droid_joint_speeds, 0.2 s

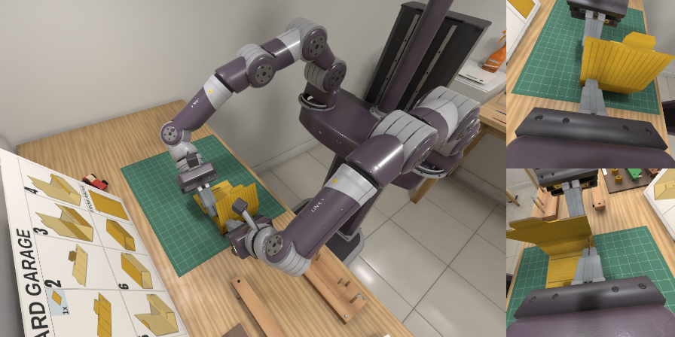R joints 11 46 48 35 -121 -72 -126, 568 -99 51, 7 81 -58, 100 -9 -1, 1. L joints -5 57 21 55 -122 -65 -124, 561 -31 56, -7 -77 -64, -100 9 0, 0. Torso joints 644. Base. Camera 791 235 621, -51 -48 -71, -74 67 8

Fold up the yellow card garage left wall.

[0.00, 0.00, 0.00, 0.00, 0.00, 0.00, 0.00, 1.00, -0.08, -0.03, 0.01, 0.02, 0.03, 0.06, 0.04, 1.00, 0.000, 0.000, 0.000, 0.00]
